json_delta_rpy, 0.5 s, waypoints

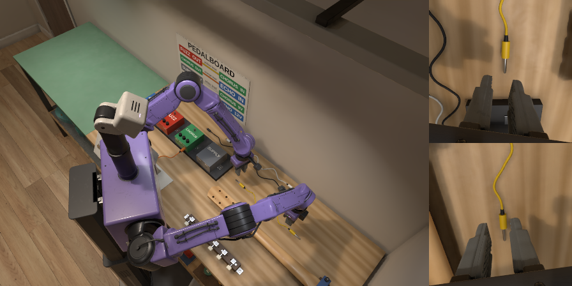R 630 -154 952, 0 0 -100, 83 55 0, 26. L 495 127 951, -1 0 -100, -95 -32 1, 23. Base. Camera 192 -609 2214, 14 58 -80, 97 -25 -1

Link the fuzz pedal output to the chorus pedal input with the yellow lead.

{"right": {"position": {"x": 13.9, "y": -15.7, "z": -51.1}, "rotation": {"roll": 0.0, "pitch": -0.2, "yaw": -5.6}}, "left": {"position": {"x": 4.1, "y": -24.3, "z": -50.2}, "rotation": {"roll": -0.1, "pitch": -0.6, "yaw": 9.4}}}
